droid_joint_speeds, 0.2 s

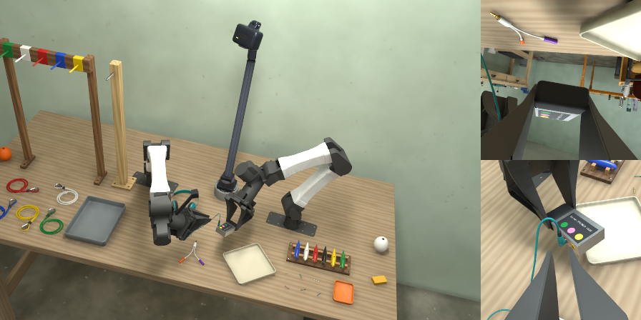R joints 29 38 71 85 33 65, 317 30 166, -52 68 -52, 74 66 13, 16. L joints 62 -35 148 19 125 26, 253 108 103, 79 -27 -55, 34 94 1, 43. Camera 1550 431 1502, -75 -19 -63, -31 94 9

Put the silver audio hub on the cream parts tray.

[0.08, -0.37, 0.58, -0.22, -0.03, 0.18, 0.79, -0.78, -0.20, 0.00, 0.29, -0.61, -0.23, 0.56]
